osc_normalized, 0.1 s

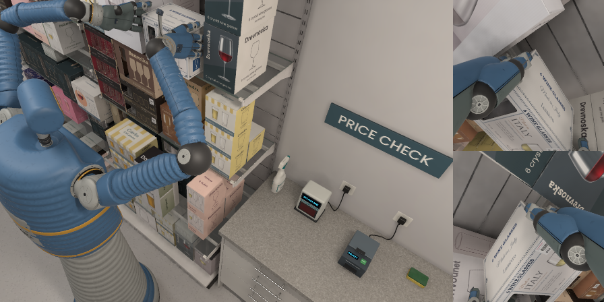R 626 -75 1054, 37 91 -18, 83 -41 -38, 50, tips 92 165 118, 47 233 150, 8 249 158, -31 235 151. L 626 12 1053, 40 -90 -18, -81 -44 38, 49, tips 92 -165 118, 47 -232 150, 8 -249 158, -31 -234 152. Camera -296 -1078 1735, 57 40 -72, 62 -78 6

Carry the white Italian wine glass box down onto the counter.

[-0.002, 0.004, 0.001, 0.005, -0.004, 0.007, 0.54, 0.000, 0.000, 0.000, 0.000, -0.009, 0.007, 0.000, -0.010, 0.009, 0.005, -0.009, 0.005, -0.002, 0.001, 0.003, -0.002, -0.004, -0.011, 0.55, 0.000, 0.000, 0.000, 0.000, 0.000, 0.000, 0.000, 0.000, 0.000, 0.000, 0.000, 0.000]
